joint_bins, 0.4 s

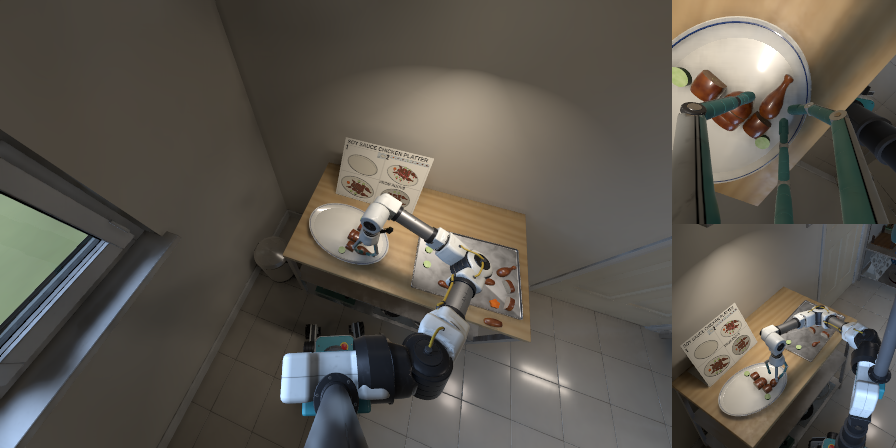R joints 63 46 -62 109 -107 102 76, 457 -152 68, 0 0 -100, -94 34 0, 42, tips 0 -56 200, 11 6 200, -11 6 199. Torso joints 378. Base. Camera 64 -9 1036, 49 -2 -87, -4 -100 0

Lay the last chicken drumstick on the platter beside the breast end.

118 178 139 139 141 114 76 61 128 128 128 128 128 128 128 128 128 128 128 128 128
